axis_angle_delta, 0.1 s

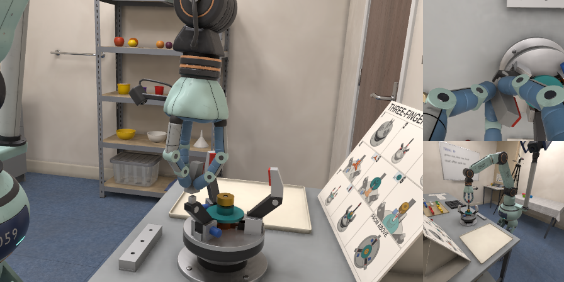R 462 -116 179, -5 -9 -99, 48 87 -10, 7, tips 0 -6 145, 13 7 146, -13 7 146. Base. Camera 595 -646 372, -18 95 -24, 98 20 4

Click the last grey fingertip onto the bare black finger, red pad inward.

position: 0.0 0.0 0.0; rotation: 0.00 0.00 -1.00 0.5; gripper: 0.3; thumb: 0.0 1.1 -0.6; index: -2.7 -0.9 -1.7; middle: 2.7 -0.9 -1.7
